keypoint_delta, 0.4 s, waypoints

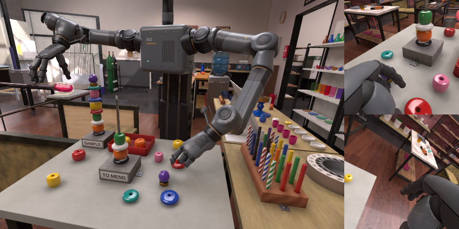R -472 93 729, 0 100 0, -43 0 -90, 96, tips 17 -13 122, 29 106 123, 6 107 125, -18 107 121. L 49 353 570, -30 87 39, 72 -7 69, 42, tips 17 -7 124, 27 -86 125, 6 -43 74, -13 -40 67. Camera 401, 1 31 95, 100 -3 0

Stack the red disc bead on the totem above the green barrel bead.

R499501500 L490536519504499503498500497t500500500i500500500m500500500r500500500
